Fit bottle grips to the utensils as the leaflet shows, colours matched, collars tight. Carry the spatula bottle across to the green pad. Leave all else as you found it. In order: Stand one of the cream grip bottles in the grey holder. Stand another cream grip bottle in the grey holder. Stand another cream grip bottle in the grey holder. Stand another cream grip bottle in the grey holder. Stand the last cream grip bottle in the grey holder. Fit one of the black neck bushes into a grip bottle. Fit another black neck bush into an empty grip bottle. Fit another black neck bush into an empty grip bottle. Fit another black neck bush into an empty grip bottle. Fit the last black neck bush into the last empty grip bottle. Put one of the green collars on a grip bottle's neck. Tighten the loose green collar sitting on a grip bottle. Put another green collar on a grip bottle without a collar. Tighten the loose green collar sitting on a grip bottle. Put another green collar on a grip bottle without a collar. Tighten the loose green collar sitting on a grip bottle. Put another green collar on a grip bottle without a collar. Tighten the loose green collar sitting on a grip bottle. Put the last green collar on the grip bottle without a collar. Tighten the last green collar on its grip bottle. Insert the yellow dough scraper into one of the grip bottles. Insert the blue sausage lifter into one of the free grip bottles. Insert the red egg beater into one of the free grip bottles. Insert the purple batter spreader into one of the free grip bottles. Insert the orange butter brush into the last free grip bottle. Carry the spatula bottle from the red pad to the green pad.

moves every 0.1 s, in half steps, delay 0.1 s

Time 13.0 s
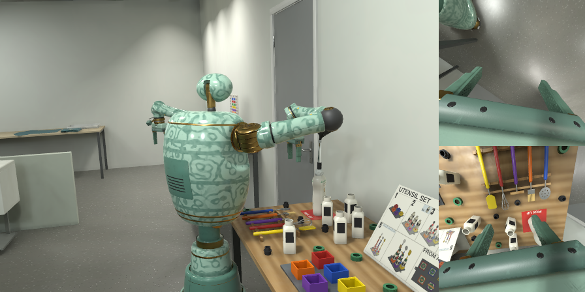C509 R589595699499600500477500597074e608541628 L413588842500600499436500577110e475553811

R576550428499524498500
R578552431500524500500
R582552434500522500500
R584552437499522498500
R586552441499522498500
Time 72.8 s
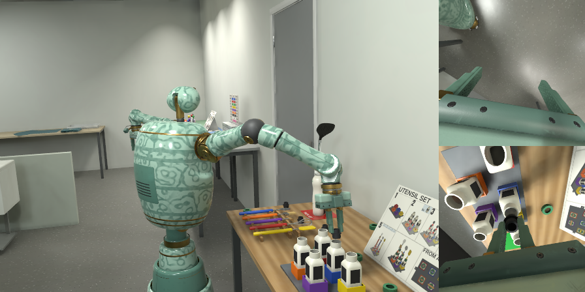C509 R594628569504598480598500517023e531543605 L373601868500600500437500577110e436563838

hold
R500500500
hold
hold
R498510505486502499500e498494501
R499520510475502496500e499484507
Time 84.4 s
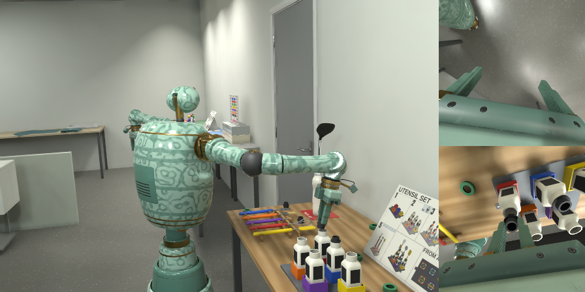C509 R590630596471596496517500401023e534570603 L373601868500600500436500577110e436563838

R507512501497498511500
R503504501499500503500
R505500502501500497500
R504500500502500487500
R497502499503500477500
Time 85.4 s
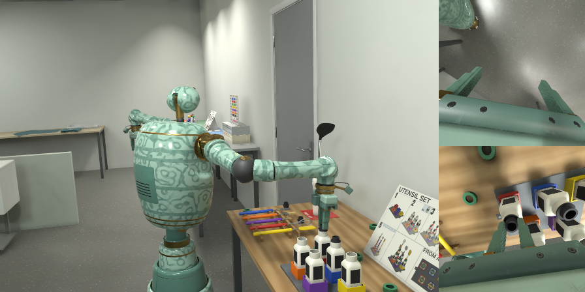C509 R590635596499600500518500402023e519578596 L373601868500600500437500577110e436563838

hold
hold
hold
R499502498498500501523
hold
hold
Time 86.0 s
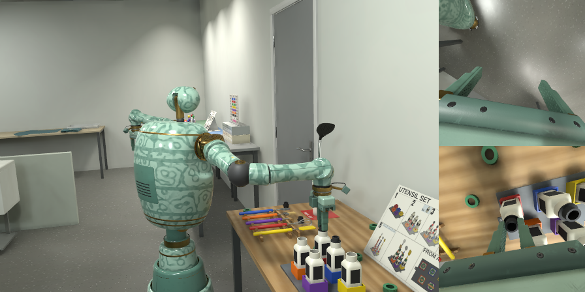C509 R589635596500600500517500402040e517579596 L373601868500600500437500577110e436563838

hold
R500494500
R499476503
R500458509
R499452528500498500500
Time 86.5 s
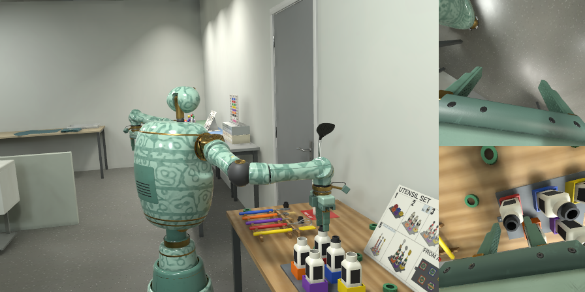C509 R589632596500600500517500402046e517577596 L373601868500600500437500577110e436563838

R499456551500496500500
R497468577501494502500e507496501
R497478598501490502500e516504507
R499488608500488500500
R498496611502488499500
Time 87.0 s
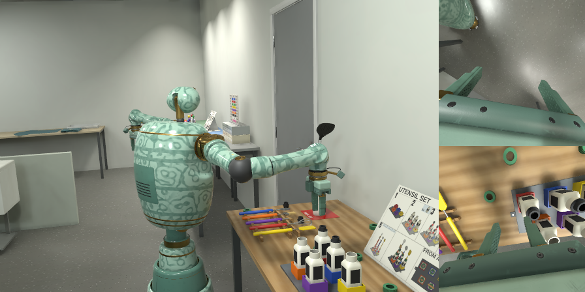C509 R589623614500600499523499403046e520576597 L373601868500600500437500577110e436563838

R498502611503488501500
R498504611501488502500
R498508611501488502500e547500522
R498510611502488499500e552502528
R500510610502486499500
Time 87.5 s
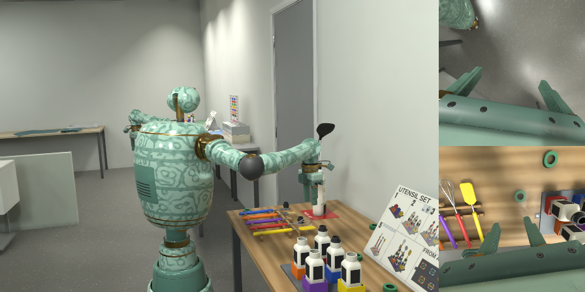C509 R588624646500600499534499406046e531575602 L373601868499600500437500577110e436563838

R498512611503486501500
R498514611503488501500
R498514611502488499500
R497516609502488499500
R497516609500488500500
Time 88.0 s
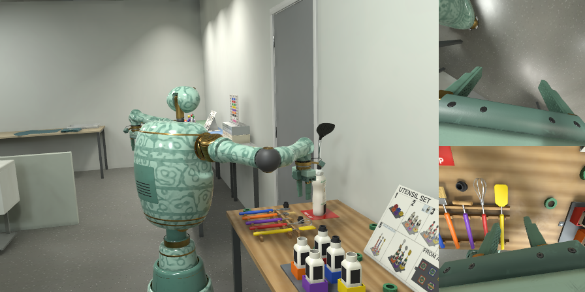C509 R588628672500600499544499410046e549568614 L373601868499600500437500577110e436563838

R498516611502488499500
R500518610503488501500
R500520610503488501500
R499520608502488499500e551482595
R498520611502488499500
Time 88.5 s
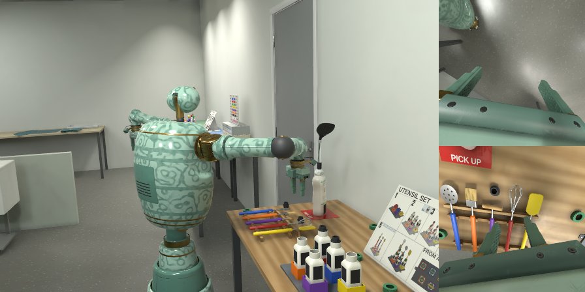C509 R587633700500600499554500416046e564562637 L373601868499600500437500577110e436563838

R498518611502488499500
R499522608502486499500
R500524607502486499500
R500526610502488499500
R500526610502488499500
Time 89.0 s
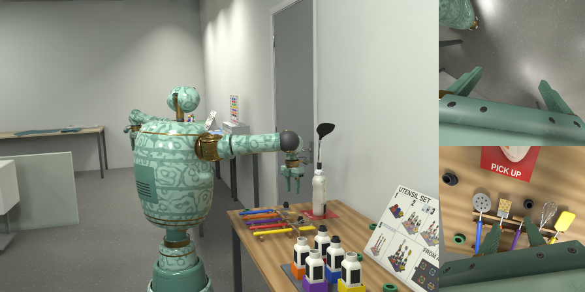C509 R586639729500600499563499423046e572563665 L373601868499600500437500577110e436563838

R499528608502488499500
R499534606502488499500
R499538604503488498500
R499542601503488498500
R501548591502488499500
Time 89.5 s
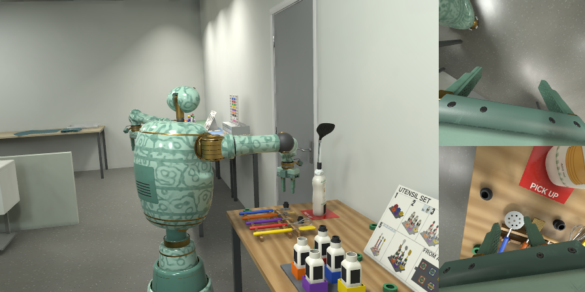C509 R586648756499600499571500430046e569571693 L373601868499600500437500577110e436563838

R501552575501490497500
R501548550501492497500
R502540529503494496500
R504524511503496498500
hold
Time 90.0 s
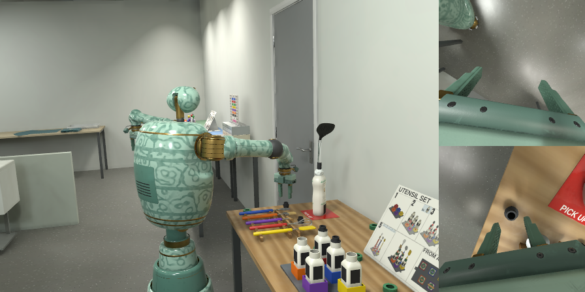C509 R585660771500600499576500435046e561580707 L373601868500600500437500577110e436563838

hold
hold
hold
hold
R502500499
hold
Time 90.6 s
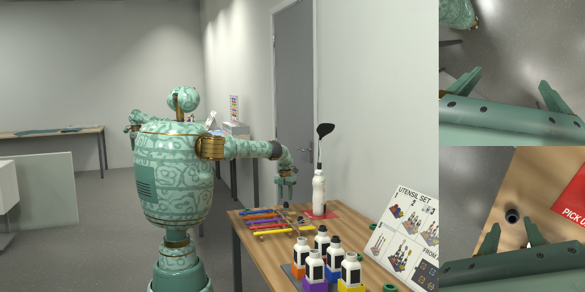C509 R586660771500600500576500436046e561580707 L373601868500600500437500577110e436563838

hold
hold
R499510498
R499522498
R500530500
R500528500
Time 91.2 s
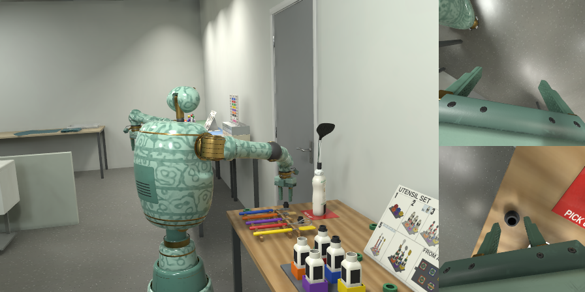C509 R586664771500600500577500436046e560583708 L373601868500600500437500577110e436563838

R500520500
R499512498500500500460
R499504498500500500460
R500498500500500500465
R500496500
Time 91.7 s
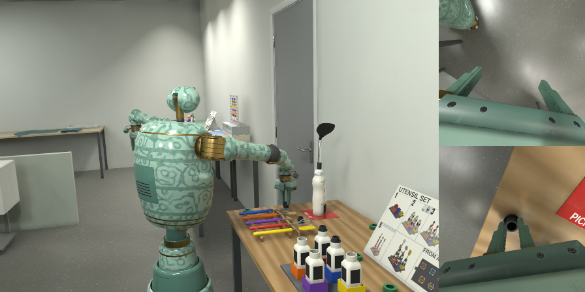C509 R586667771500600500576500436023e559585709 L373601868500600500437500577110e436563838

hold
hold
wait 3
R501474497
R499450494
R498428480
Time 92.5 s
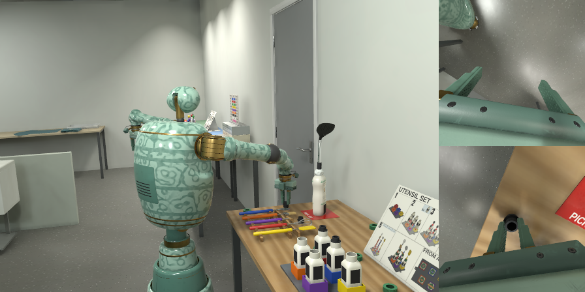C509 R586664771500600500576500436023e561581707 L373601868500600499437500577110e436563838

R494422460498498501500
R492420436497498502500
R490428416496498505500
R489440403496498505500
R487452395496498505500
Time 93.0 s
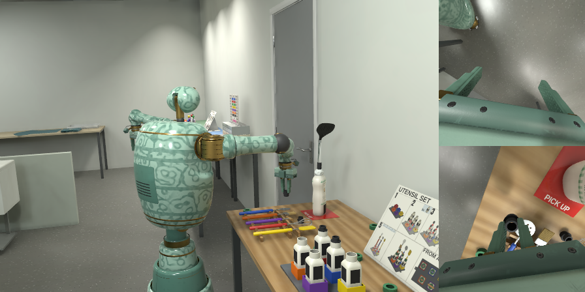C509 R584645756500600499577500437023e570566687 L373601868500600499437500577110e436563838

R487460390496498505500
R489466389496496505500
R488470388
R488474388495498503500
R487476386495498503500
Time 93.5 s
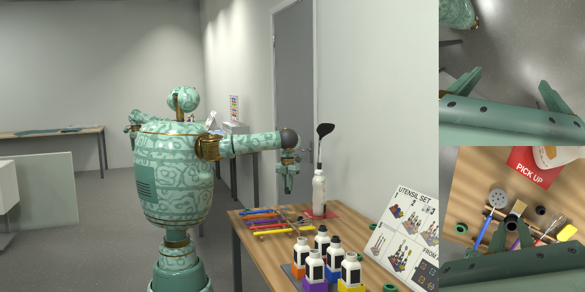C509 R582635728498600497579500439023e571560658 L373601868500600499437500577110e436563838

R487480386495496503500
R488482385495496503500
R488484385
R488486385496498505500
R488488385495496503500
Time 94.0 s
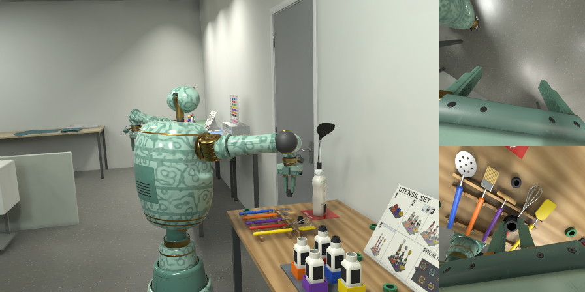C509 R579630699496600494580500441023e561561631 L373601868500600499437500577110e436563838

R487490383495496503500
R487490383495498503500
R486490384495498503500
R488492385495496503500e422552434
R488492385495496503500e420550444
